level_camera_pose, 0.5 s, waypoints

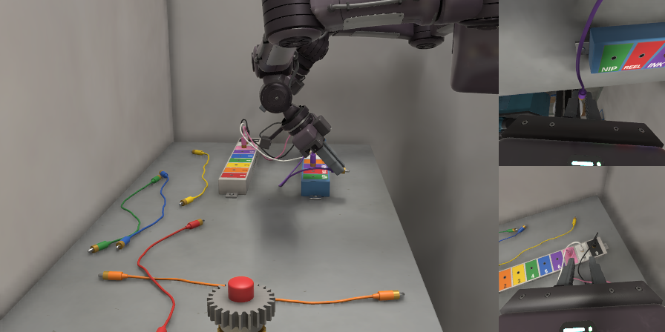R 44 286 1574, -57 79 23, 36 0 93, 27. L 189 358 1217, 66 75 -2, 20 -15 97, 13. Base. Camera 437, 0 28 96, 100 1 0
R511571643443579523536500593027 L547590554566575498520485597013 B500500500

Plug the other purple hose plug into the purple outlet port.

R511571644443579522536500593027 L535572574552582526551446567000
